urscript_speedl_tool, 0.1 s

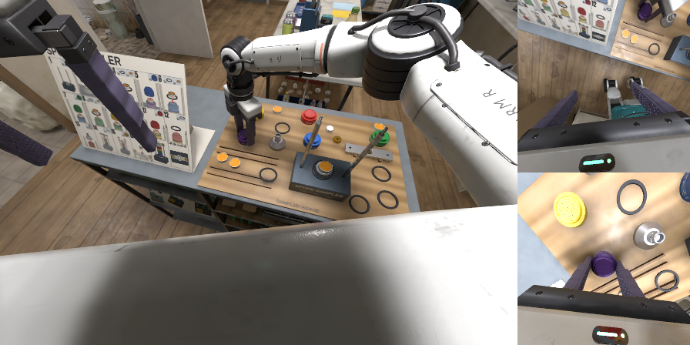R -46 463 413, 0 100 0, 57 0 -82, 57. L -220 182 144, 0 100 0, 99 0 17, 128. Base. Head -6 60. Camera 490, 0 87 50, 100 0 0

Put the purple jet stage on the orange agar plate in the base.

speedl(in_tool([0.008, 0.006, -0.090, 0.00, 0.00, 0.00]), a=5) # right
rq_move(155) # right
speedl(in_tool([0.000, 0.000, 0.000, 0.00, 0.00, 0.00]), a=5) # left
rq_move(0) # left
set_base([0.000, 0.000, 0.00])
set_head([0.00, 0.00])
